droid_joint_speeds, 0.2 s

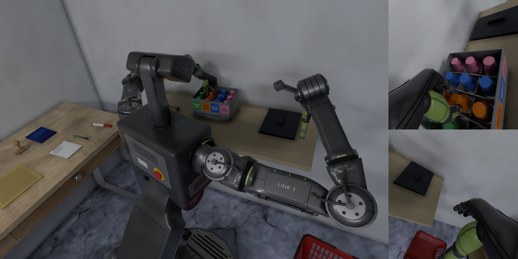R joints 130 84 -90 126 -88 92 -139, 364 -340 263, 1 0 -100, 100 0 1, 96, tips 15 -12 123, 21 106 124, 4 106 125, -13 107 122, -28 104 102. L joints 84 56 -75 92 83 -64 8, 564 257 116, -1 -1 -100, -88 47 0, 10, tips 15 -30 124, 16 -65 125, 6 -45 63, -10 -42 56, -22 -42 51. Torso joints 405. Base. Camera -358 -537 797, 55 58 -60, 66 -74 -10

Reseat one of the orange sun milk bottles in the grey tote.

[0.00, 0.00, 0.00, 0.00, 0.00, 0.00, 0.00, 0.00, 0.000, 0.000, 0.000, 0.000, 0.000, 0.000, 0.000, 0.000, 0.000, 0.000, 0.000, 0.000, 0.000, 0.000, 0.000, -0.05, 0.01, -0.01, 0.02, -0.03, 0.05, 0.01, 1.00, 0.001, 0.005, 0.005, -0.003, -0.007, 0.004, 0.000, 0.000, 0.000, 0.000, 0.000, 0.000, 0.000, 0.000, 0.000, 0.000, 0.000, 0.000, 0.00]
